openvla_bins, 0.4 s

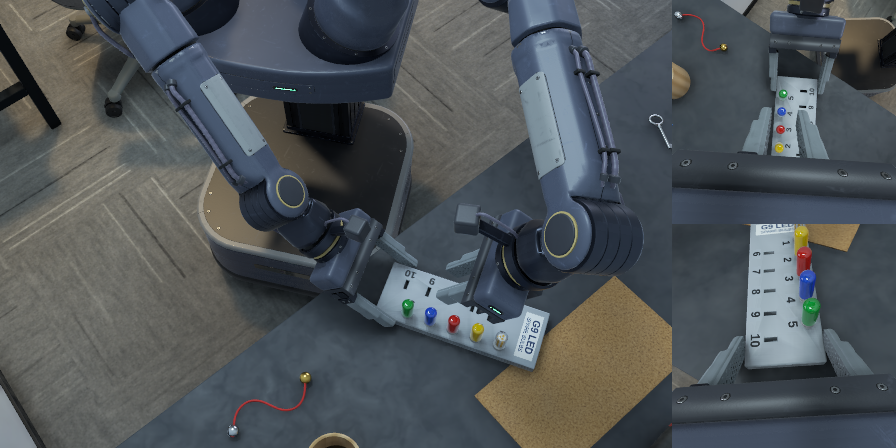R 84 91 1035, 73 54 42, -37 82 -43, 84. L 139 69 881, -44 25 86, 38 -82 43, 27. Camera 974, -5 -48 -88

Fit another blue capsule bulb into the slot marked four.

128 128 128 128 128 128 254 128 129 128 128 128 128 117
